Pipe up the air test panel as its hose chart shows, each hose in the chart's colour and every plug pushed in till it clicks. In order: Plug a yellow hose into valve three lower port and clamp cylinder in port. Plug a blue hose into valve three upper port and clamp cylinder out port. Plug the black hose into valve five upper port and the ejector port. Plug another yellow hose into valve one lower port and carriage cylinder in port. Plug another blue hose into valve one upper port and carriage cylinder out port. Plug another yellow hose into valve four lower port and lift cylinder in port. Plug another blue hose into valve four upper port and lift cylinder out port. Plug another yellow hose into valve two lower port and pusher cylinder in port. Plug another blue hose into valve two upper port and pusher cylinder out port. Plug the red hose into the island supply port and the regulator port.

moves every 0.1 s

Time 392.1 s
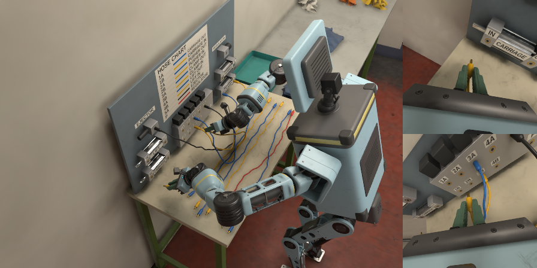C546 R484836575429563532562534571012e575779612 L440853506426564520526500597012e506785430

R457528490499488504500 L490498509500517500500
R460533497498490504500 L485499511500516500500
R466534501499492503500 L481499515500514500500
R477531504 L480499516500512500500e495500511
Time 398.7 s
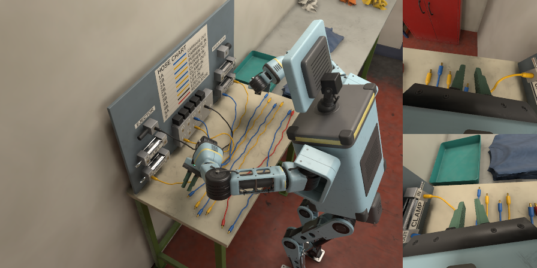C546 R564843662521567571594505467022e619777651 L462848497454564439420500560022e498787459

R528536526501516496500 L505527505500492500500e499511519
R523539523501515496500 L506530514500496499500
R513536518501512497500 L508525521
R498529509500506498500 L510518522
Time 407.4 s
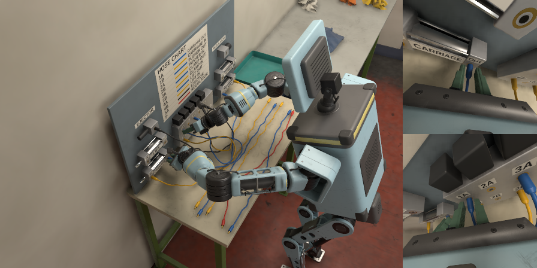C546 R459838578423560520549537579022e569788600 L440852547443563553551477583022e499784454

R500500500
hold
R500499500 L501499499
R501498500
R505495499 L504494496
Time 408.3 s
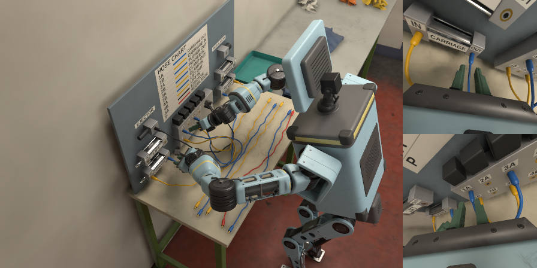C546 R469829574423560522550537578022e571781606 L451846537442562553551477583022e502782442

R542484494501508497500e509477513 L533494460499494500500
R547493505501511496500e510479514 L530495459499491499500
R549498513501513496500 L525496461498488499500
R547501521501515496500 L519498466497485499500e509499483
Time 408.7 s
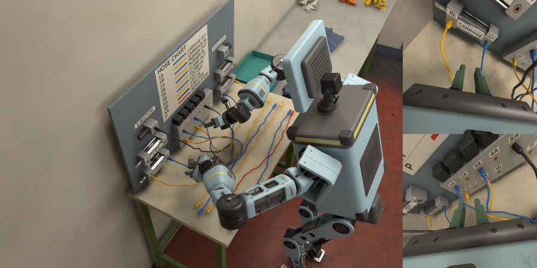C546 R489826577430563535564533569022e576773613 L464844520436564542537479590022e509783425

R543503528501516495500 L513499473497483499500
R539507535501517495500 L509500478497482499500
R536508538501517495500 L506500481497481499500
R535509539501516495500e514498518 L505501483497481499500
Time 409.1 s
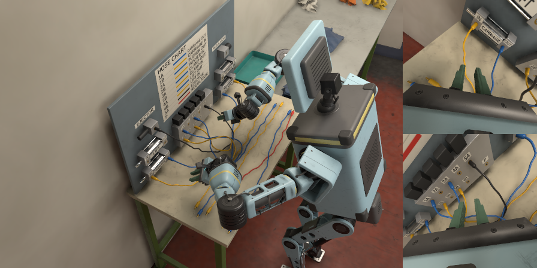C546 R506829592445566551581528552022e581771621 L468844510428566521511482598022e509783425

R536509540501516495500e515498518 L505501485496481499500
R535509539501517495500e515501518 L504501486496482499500
R535509539501517495500e515502517 L503500487497482500500
R536509539501516495500e517502518 L503501487497481500500
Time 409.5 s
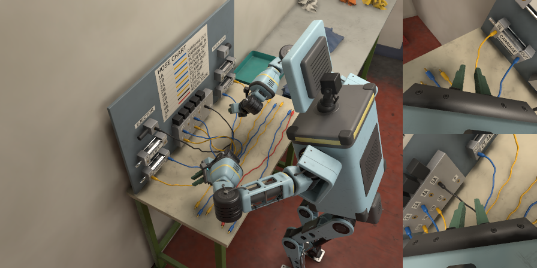C546 R521832609463568563593522531022e588771629 L470844504426567497484486598022e506782431

R536508539501516495500e517503517 L503501488496481499500
R535508538501516495500e517503516 L503501489496482499500
R535508538501516495500e518502515 L503500489497482499500
R535508537501516495500 L503501489497481499500
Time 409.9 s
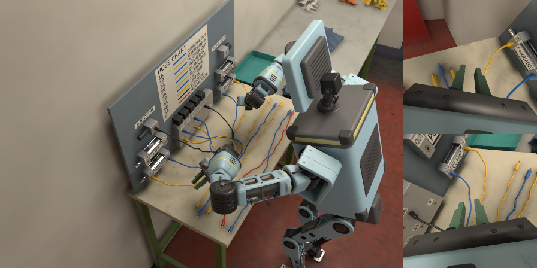C546 R536836626484569570599515508022e596772637 L471844499431568474457491590022e502781439

R535507537501516496500 L503501489497481500500
R536509537501516495500 L504502489497482499500
R535509535501516495500 L504501490497482499500
R534513534502516496500 L504503490497482499500e496499517
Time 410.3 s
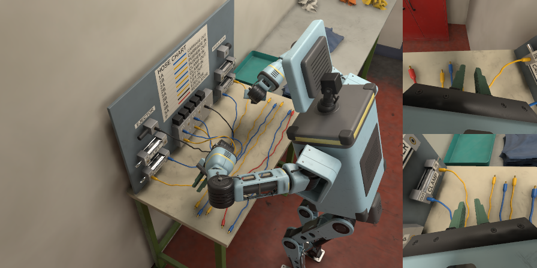C546 R552840642506568573598509484022e606775644 L473845494442567453434495575022e500783446

R534517532502517496500e516508510 L505505490496482499500e496495518
R533522529501516495500 L504506491496482500500e497496518
R531526527501516495500 L504510492497482500500e498498518
R530532524501516496500 L503521496498485499500e497505519
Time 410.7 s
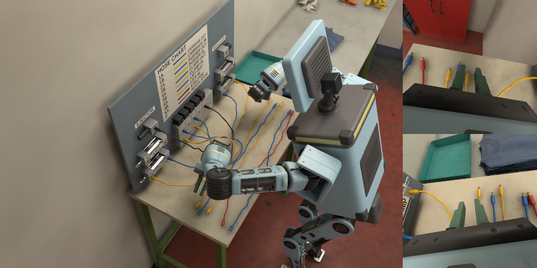C546 R566850655528566570592503460022e612780648 L475849491458564436416499555022e499781454

R526532521501514496500 L501532504499492499500e497514520
R521531516500511497500 L502534510e498519521
R511524509500506499500 L504524516e499514521
R506518503 L505516514
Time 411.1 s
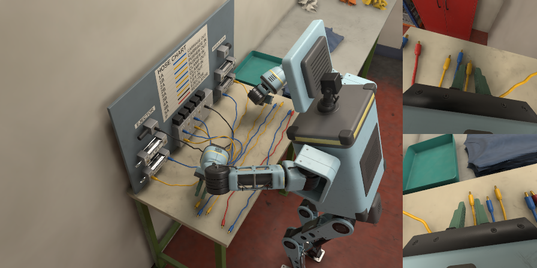C546 R574863661540564566586500448022e614787650 L476862496461564434414500551022e498788464

R501508500500500500500 L503507507
hold
hold
R500501500
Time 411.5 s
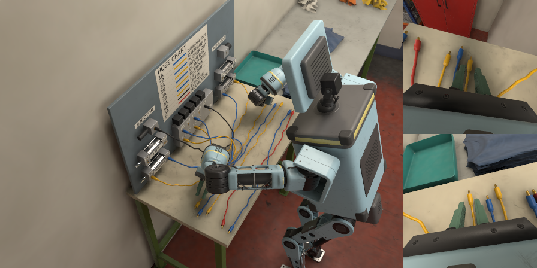C546 R574863661540564566586500448022e613789649 L477863497461564434414500551022e498789465

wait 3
R500500500
hold
hold
R503505505 L497504496
R505509509 L494509492
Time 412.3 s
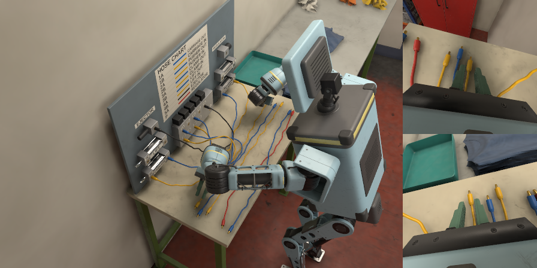C546 R574864662540564566586500448022e614789650 L476863496461564434414500551022e498789465

R507512511 L493512489
R506513511 L493512490
R505512508 L495513492
R503510505 L496511494
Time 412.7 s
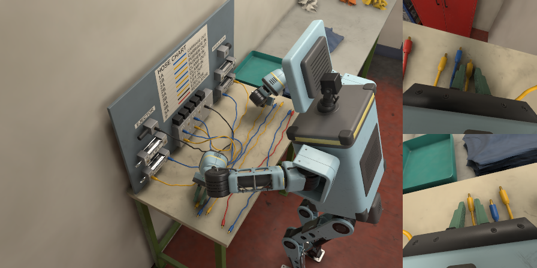C546 R577870666540564566586500448022e616792650 L473869492461564434414500551022e498792463

R502506502 L498506497
hold
hold
R500502500500499500478 L500501500500500500478
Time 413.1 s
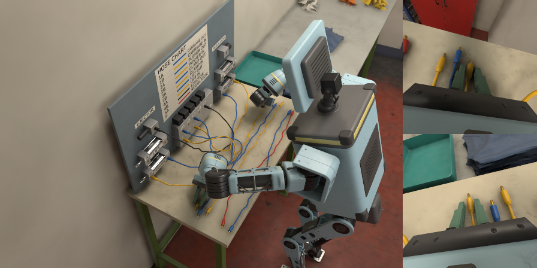C546 R577871667540564566586500448022e616792650 L473870491461564434414500551020e498792462

hold
R500502501
hold
hold
hold
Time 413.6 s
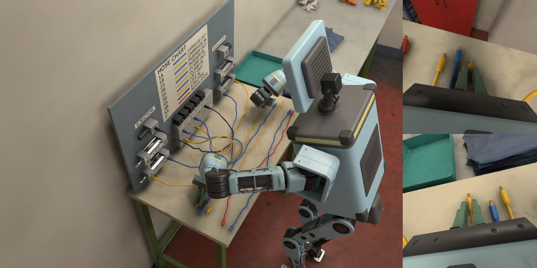C546 R578871667540564566586500449012e616792650 L473870491461564434414500551012e498792462

R496490497 L502491503
R493478492 L504480508
R487464486500497500500 L503470513500503500500
R482458480500492500500e494476497 L501469514500508500500e500480503
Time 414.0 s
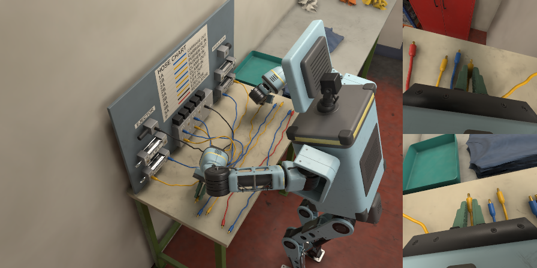C546 R573860662537564567588500452012e616788651 L474861495459564436416500554012e498789462

R476455480500487501500e493472496 L494472512500512500500
R473458482500483502500 L488478508500516500500
R472460483499482502500 L486483505500517500500
R472462483499482502500 L485484504500518500500
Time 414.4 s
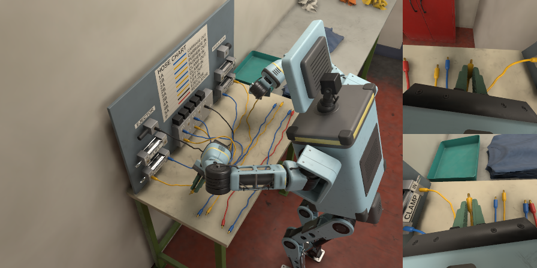C546 R561841654517566574597502476012e614777649 L469851498445564447431500572012e498781459

R472469481500481501500 L485485504500518500500
R471476478500481501500 L485485504500517500500
R469483475500481502500e489487492 L485485504500517500500
R468488473499481502500e487490491 L485485504500518500500
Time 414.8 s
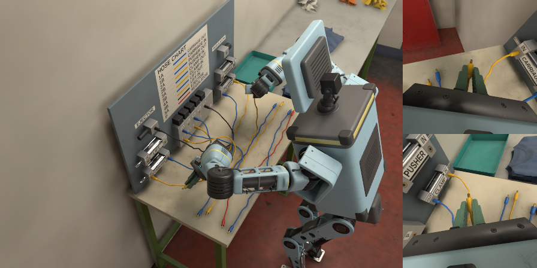C546 R548832644494566575600504504012e611770646 L462844500433564464453500588012e500776451

R467494471499481502500e486493491 L486485504500518501500
R466498469499481503500e484496490 L486485504501518501500e507500473
R466500468499481503500 L486485505501518500500e508501471
R467501468499481502500 L486486504500518500500e509500473
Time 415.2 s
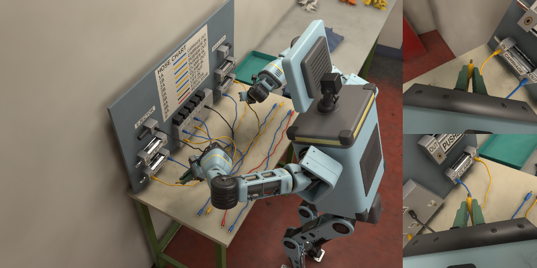C546 R534831630471566569594508532012e604768641 L456838502425564483478500598012e503775440

R467501467500481502500 L486485505500518500500e509502475
R467502467499481502500 L487486505500517500500e509507474
R467503468499481502500 L487486505500517500500
R465499468499481503500 L486483506501518500500
